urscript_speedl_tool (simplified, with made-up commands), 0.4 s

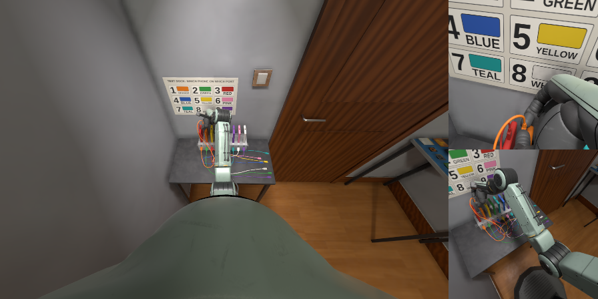R -130 667 653, -49 87 4, 9 1 100, 0, tips 23 43 128, 24 69 131, 8 54 76, -13 52 67. Base. Camera 1644, 0 82 58, 100 0 0

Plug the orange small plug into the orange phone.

speedl(in_tool([-0.011, 0.009, 0.053, 0.00, 0.01, 0.01]), a=5)
rq_move(255)
set_thumb([-0.001, -0.004, 0.002])
set_index([-0.001, 0.004, 0.002])
set_middle([0.000, 0.000, 0.000])
set_ring([0.000, 0.000, 0.000])
set_base([0.000, 0.000, 0.000])
